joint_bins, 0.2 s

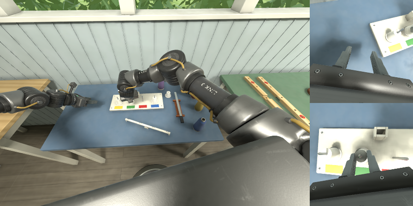R joints 89 -9 -118 67 -56 -20 -16, 647 34 59, 50 3 -86, 6 -100 0, 28. L joints 92 46 -121 87 -19 2 -88, 665 287 93, 48 -43 -76, -66 -75 0, 50. Torso joints 710. Base. Head -14 52. Camera 124 -18 639, 60 -15 -79, -25 -97 0

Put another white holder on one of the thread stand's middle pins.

126 127 128 124 129 131 125 116 128 128 128 128 128 128 128 117 128 128 128 128 128 128
